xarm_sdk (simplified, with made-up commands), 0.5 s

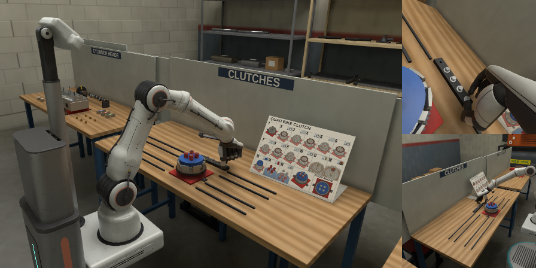R 693 69 19, 2 2 -100, 88 48 3, 8, tips 25 46 155, 25 88 156, 9 62 105, -15 57 94, -31 56 85. Base. Camera -380 -932 755, 62 69 -36, 75 -66 2
arm.set_servo_cartesian([693.5, 69.3, 19.0, 178.4, -0.3, 118.7])
arm.set_gripper_position(48)
arm.move_thumb(24.7, 45.9, 154.6)
arm.move_index(25.3, 87.9, 156.3)
arm.move_middle(9.0, 61.8, 105.4)
arm.move_ring(-14.5, 57.0, 93.7)
arm.move_little(-30.7, 55.6, 84.6)
base.move(0.0, 0.0, 0.0)

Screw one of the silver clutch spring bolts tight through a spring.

arm.set_servo_cartesian([693.0, 69.3, 16.5, 178.3, -0.3, 118.7])
arm.set_gripper_position(2)
arm.move_thumb(23.7, 51.3, 154.6)
arm.move_index(25.3, 81.2, 156.5)
arm.move_middle(9.0, 61.8, 105.5)
arm.move_ring(-14.6, 57.0, 93.1)
arm.move_little(-30.3, 55.6, 84.6)
base.move(0.0, 0.2, 0.0)
